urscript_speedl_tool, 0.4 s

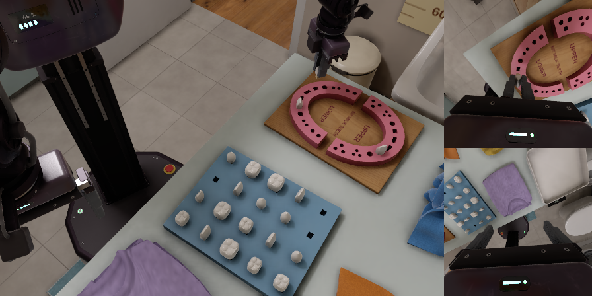R -226 499 218, 1 100 0, -87 1 -49, 110. L 237 730 742, 0 100 0, 31 0 -95, 13. Base. Camera 831, -1 82 57, 100 1 0

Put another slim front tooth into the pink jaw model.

speedl(in_tool([0.001, -0.002, 0.000, 0.00, 0.00, 0.00]), a=5) # right
rq_move(0) # right
speedl(in_tool([0.003, 0.001, 0.080, 0.00, 0.01, 0.00]), a=5) # left
rq_move(255) # left
set_base([0.000, 0.000, 0.000])
